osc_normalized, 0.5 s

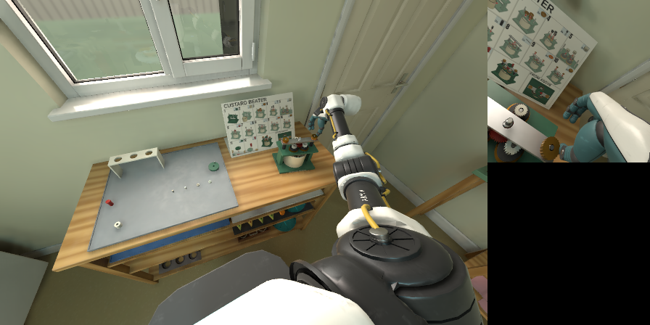R 521 -651 1030, 0 0 -100, 97 -25 0, 40, tips 10 19 124, 24 75 126, 7 75 125, -10 40 66, -21 39 60. Base. Head -25 48. Camera 65 -41 1542, 60 -28 -75, -42 -91 0

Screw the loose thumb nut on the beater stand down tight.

[-0.075, 0.045, 0.003, -0.004, 0.000, -0.001, -0.05, 0.026, 0.009, 0.000, 0.000, 0.000, 0.000, 0.000, 0.000, 0.000, 0.000, 0.000, 0.000, 0.000, 0.000, 0.000, 0.000, 0.000, 0.000, 0.000, 0.000]
